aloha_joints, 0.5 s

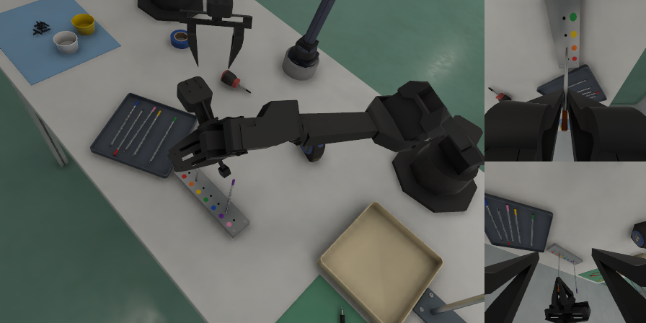R joints 62 3 104 -15 43 28, 312 -77 165, 40 36 -84, -68 73 0, 66. L joints 36 50 34 28 86 -71, 492 43 130, -14 -48 -86, 96 -28 0, 3. Camera 785 295 713, -48 -25 -84, -63 77 14
[0.620, 0.871, 0.600, 0.497, 1.495, -1.233, 0.05, 1.081, 0.052, 1.816, -0.269, 0.749, 0.482, 1.00]

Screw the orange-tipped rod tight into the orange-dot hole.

[0.616, 0.909, 0.546, 0.503, 1.533, -1.250, 0.28, 1.081, 0.052, 1.816, -0.269, 0.749, 0.482, 1.00]
